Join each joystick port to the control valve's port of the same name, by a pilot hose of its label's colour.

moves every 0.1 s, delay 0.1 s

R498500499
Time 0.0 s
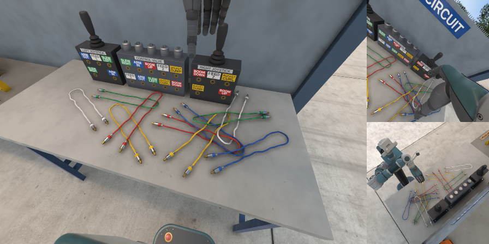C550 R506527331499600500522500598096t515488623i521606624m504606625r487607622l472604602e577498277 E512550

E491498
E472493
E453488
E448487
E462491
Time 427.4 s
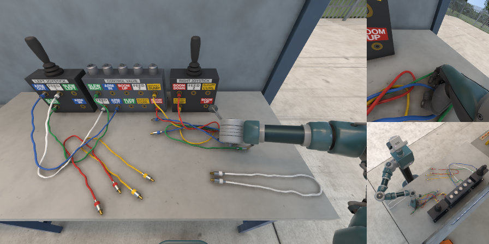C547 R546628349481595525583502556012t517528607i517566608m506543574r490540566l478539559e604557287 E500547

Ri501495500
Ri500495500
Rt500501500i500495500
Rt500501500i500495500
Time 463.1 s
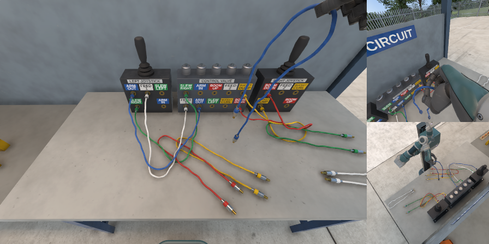C547 R557512326462572558584502554000t519536606i519552608m506545563r489543556l478542551e615526258 E500547

hold
hold
hold
hold
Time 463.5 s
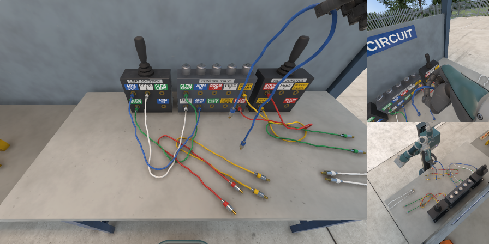C547 R557512326462572558584502554000t519536606i519552608m506545563r489543556l478542551e615526258 E500547

hold
hold
hold
hold
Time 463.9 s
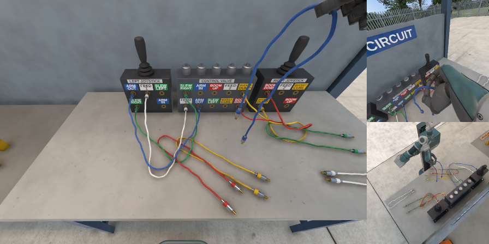C547 R557512326462572558584502554000t519536606i519552608m506545563r489543556l478542551e615526258 E500547

hold
hold
hold
hold
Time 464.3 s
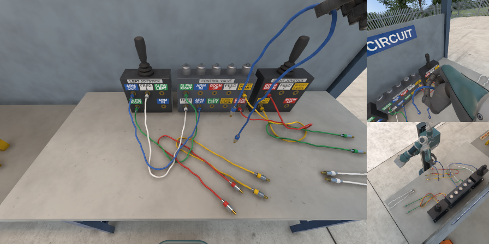C547 R557512326462572558584502554000t519536606i519552608m506545563r489543556l478542551e615526258 E500547

hold
hold
hold
hold
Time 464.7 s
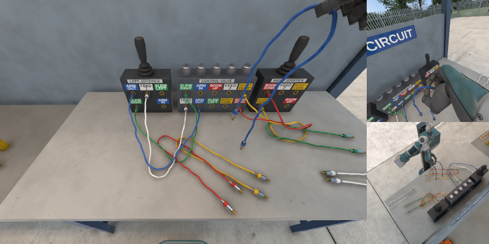C547 R557512326462572558584502554000t519536606i519552608m506545563r489543556l478542551e615526258 E500547

hold
hold
hold
hold
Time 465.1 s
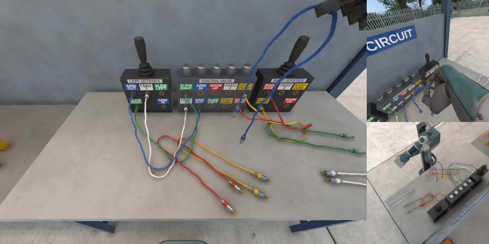C547 R557512326462572558584502554000t519536606i519552608m506545563r489543556l478542551e615526258 E500547

hold
R496499501
R493499504
R490500508
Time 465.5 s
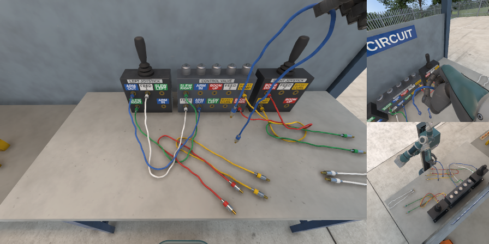C547 R557512326461572558584502554000t519536606i519552608m506545563r489543556l478542551e615526259 E500547

R487500511
R483500516499501499500
R479501520
R476503523499502499500
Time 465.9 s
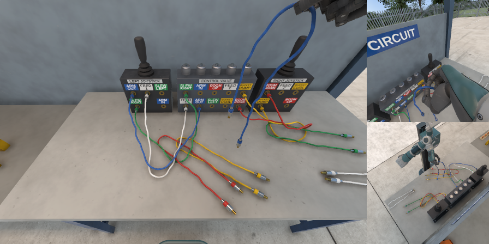C547 R551513333462573557585502553000t519536606i519552608m506545563r489543556l478542551e612523264 E500547

R475504525499503499500
R474506526499504499500
R474508527499505499500e478487522
R478512526498507499500e478483516
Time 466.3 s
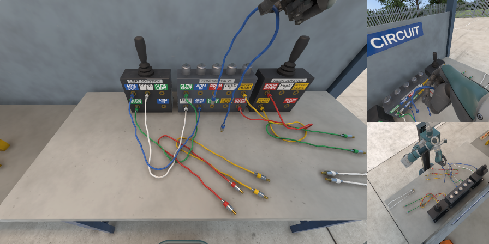C547 R541515344466575557587502549000t519536606i519552608m506545563r489543556l478542551e604517274 E500547

R484516523497510498500e478480511
R496522514496514498500e483481504
R507527504496517498500e489483497
R516529495497517499500e495486492
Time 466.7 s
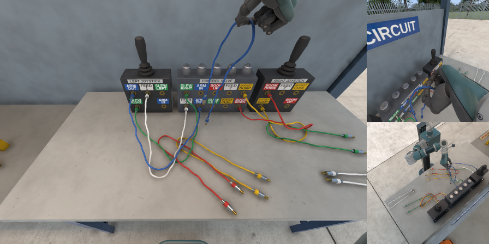C547 R538524352478578558594502534000t519536606i519552608m506545563r489543556l478542551e595509279 E500547

R519528490497516499500e499489489
R521527488497513499500e502491487
R521527488496510500500e505493485
R521527487496508500500e510501488
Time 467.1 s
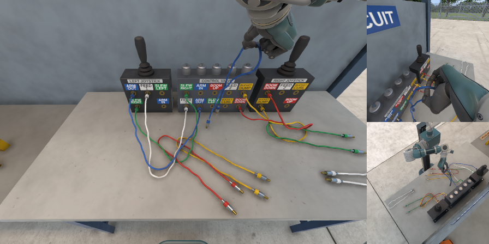C547 R547536349491581558599501513000t519536606i519552608m506545563r489543556l478542551e594504275 E500547

R521527486497506500500e514509491
R521527487497505499500
R521527487497504499500
R520527486497504500500
